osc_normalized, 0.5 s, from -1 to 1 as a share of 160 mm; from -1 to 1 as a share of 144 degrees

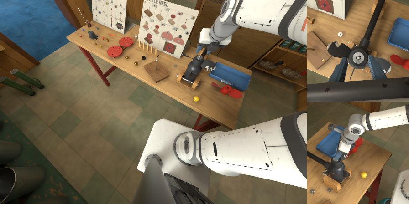R 487 103 253, 41 10 -91, 25 -97 0, 44. Camera -19 172 602, 40 16 -90, 36 -93 0

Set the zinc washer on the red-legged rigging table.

[0.049, 0.010, -0.201, 0.000, 0.000, 0.000, 0.20]
